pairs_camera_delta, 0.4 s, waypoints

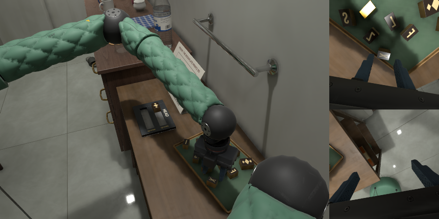R 162 261 443, 7 77 64, 0 64 -77, 110. L 148 192 771, 7 77 64, 84 30 -45, 43. Camera 711, -7 -77 -64

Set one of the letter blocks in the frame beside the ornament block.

R: position x=+0 y=+0 z=+0 rotation rx=+0.0 ry=+0.0 rz=+0.0 | L: position x=+2 y=+23 z=+23 rotation rx=-0.1 ry=+0.2 rz=-0.3
